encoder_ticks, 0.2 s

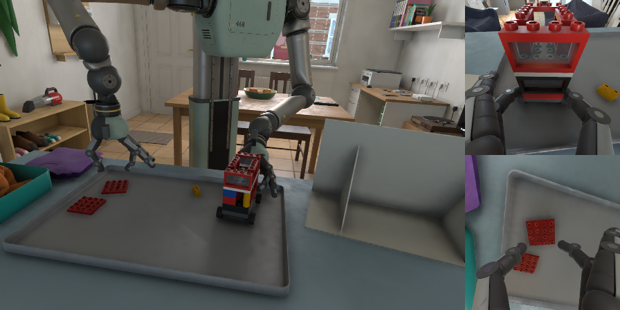R joints 90 106 -124 118 -60 -15 29, 236 -518 73, -1 0 -100, 36 93 0, 51, tips 0 -36 145, 23 99 132, 0 33 147, -23 102 129. L joints 16 9 -76 88 19 -27 107, 452 -221 48, 62 -65 -44, -74 -66 -7, 58, tips 0 40 145, 23 -77 145, 0 -36 147, -23 -78 145. Torso joints 790. Base. Camera 984 -638 410, -76 52 -38, 54 84 6
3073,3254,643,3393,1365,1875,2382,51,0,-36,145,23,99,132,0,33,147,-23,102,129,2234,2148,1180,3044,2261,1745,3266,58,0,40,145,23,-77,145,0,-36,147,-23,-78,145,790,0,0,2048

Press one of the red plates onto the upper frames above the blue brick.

3066,3240,625,3379,1392,1875,2376,51,0,-35,145,23,102,130,0,33,147,-23,103,129,2234,2147,1180,3043,2261,1745,3266,43,0,21,141,23,-78,145,0,-7,139,-23,-78,145,790,0,0,2048
